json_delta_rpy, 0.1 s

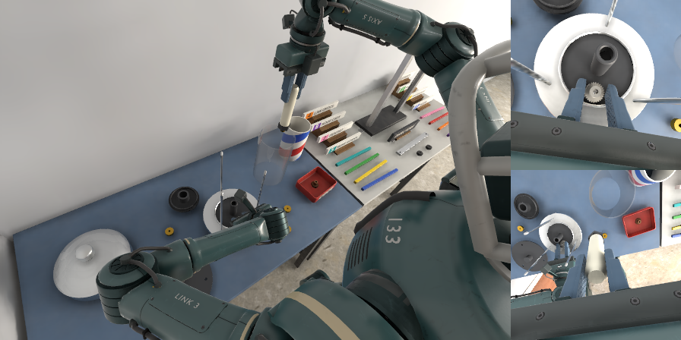R 486 -85 420, 0 0 -100, -1 -100 0, 25. L 406 85 85, 59 1 -81, 1 -100 0, 28. Base. Camera 122 315 766, 47 -43 -77, -56 -82 11

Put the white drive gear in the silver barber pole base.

{"right": {"grip": 0.13}, "left": {"position": {"x": -0.8, "y": 0.0, "z": 6.5}}}
